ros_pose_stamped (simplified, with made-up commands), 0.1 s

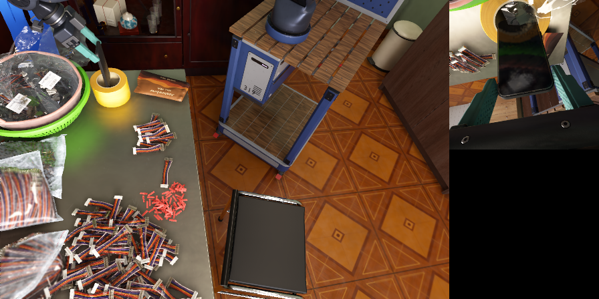R 869 -432 957, -37 37 -85, -70 -71 0, 71. Camera 1262 265 1571, -49 -22 -84, -58 81 12
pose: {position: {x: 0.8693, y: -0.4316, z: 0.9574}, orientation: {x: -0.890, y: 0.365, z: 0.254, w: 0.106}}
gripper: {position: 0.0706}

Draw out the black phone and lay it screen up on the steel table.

pose: {position: {x: 0.8690, y: -0.4307, z: 0.9931}, orientation: {x: -0.889, y: 0.364, z: 0.255, w: 0.106}}
gripper: {position: 0.0606}
